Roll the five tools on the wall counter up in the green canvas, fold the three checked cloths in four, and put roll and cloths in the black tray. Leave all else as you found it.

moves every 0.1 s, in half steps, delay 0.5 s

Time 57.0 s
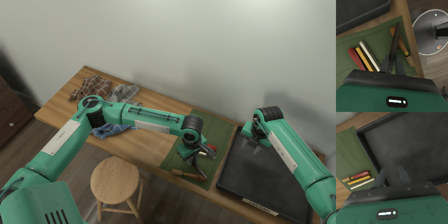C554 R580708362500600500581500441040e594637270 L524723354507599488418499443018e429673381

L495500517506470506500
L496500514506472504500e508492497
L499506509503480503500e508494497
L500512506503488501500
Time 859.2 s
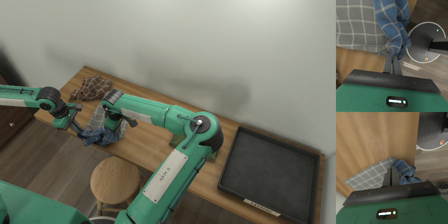C554 R442719390487599505459500409003e525640337 L399722391524597494476500403012e295655386

L500464513501510504500
L504462518502512506500
L509472520501514504500
L514488523501512504500
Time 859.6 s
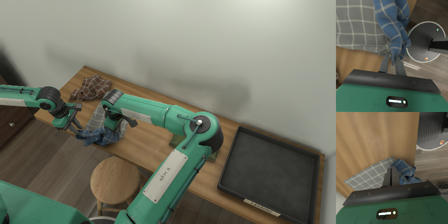C554 R442719390487599505459500409003e525640337 L399722391523597494475500403020e295655386

L519498525501512504500e533492516
L526504527503510503500
L529510528503510503500
L525512523501508504500
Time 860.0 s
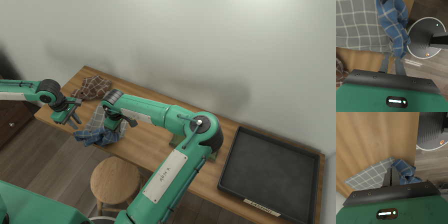C554 R442719390487599505459500409003e525640337 L400715395520598493466500406020e297651387

L520512516501506502500
L513508508
L507502502
hold
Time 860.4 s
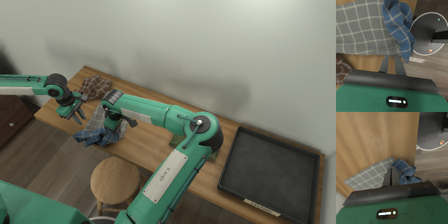C554 R442719390487599505459500409003e525640337 L404716400517598492460500408020e302650389

hold
hold
L504502499503500503505
L508508497504500505513
